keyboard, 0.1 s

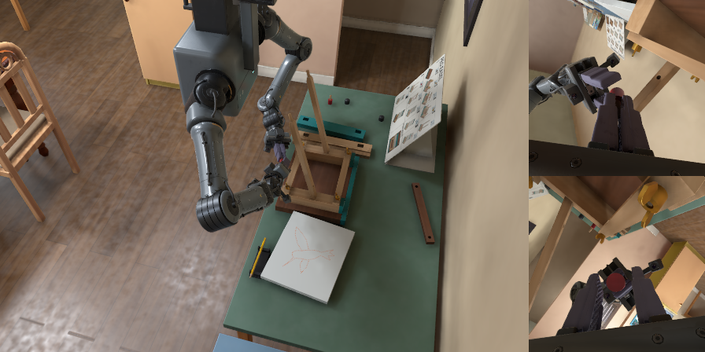R 37 1305 1191, 25 38 89, -70 71 -11, 36. L 35 1307 1230, 15 -1 -99, 96 25 14, 7. Base. Camera 1464, -2 75 66, 100 2 0

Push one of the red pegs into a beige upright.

L> x7
